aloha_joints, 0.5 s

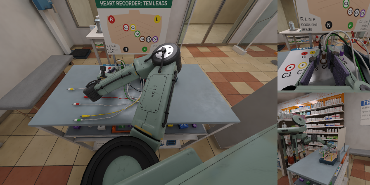R joints 48 112 -108 131 25 -106 -60, 778 -65 960, 81 -57 -15, -58 -82 2, 19. Torso joints 618. Base. Camera 228 -27 1343, 60 -23 -76, -36 -93 0
[0.846, 1.949, -1.886, 2.283, 0.429, -1.846, -1.041, 0.16, 0.618, 0.000, 0.000, 0.000]

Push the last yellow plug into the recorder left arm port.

[0.831, 1.968, -1.720, 2.387, 0.589, -1.988, -1.041, 0.40, 0.618, 0.000, 0.000, 0.000]
